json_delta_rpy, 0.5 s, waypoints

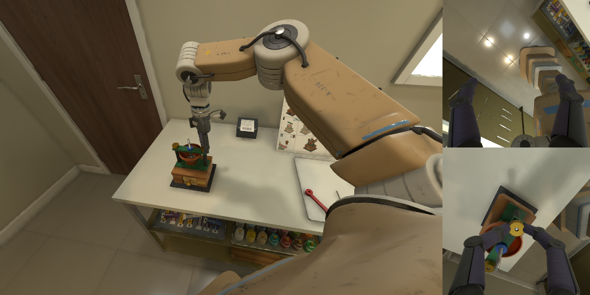R 493 -260 185, -1 0 -100, -96 28 1, 18, tips 0 -17 146, 0 18 147. L 317 298 438, 0 0 -100, 0 -100 0, 126, tips 0 75 146, 0 -74 147. Base. Head -36 42. Camera 88 -49 590, 60 -43 -67, -58 -81 0

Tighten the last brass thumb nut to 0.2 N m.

{"right": {"position": {"x": 0.3, "y": 0.2, "z": 0.8}, "rotation": {"roll": -0.3, "pitch": 0.1, "yaw": -65.0}, "grip": 0.03, "thumb": {"thumb_x": 0.0, "thumb_y": 19.3, "thumb_z": -8.4}, "index": {"index_x": 0.0, "index_y": -28.2, "index_z": -13.6}}, "left": {"position": {"x": -0.3, "y": 0.2, "z": 0.0}}, "base": {"forward": 0.2, "left": 0.1, "turn_left": 0.0}}
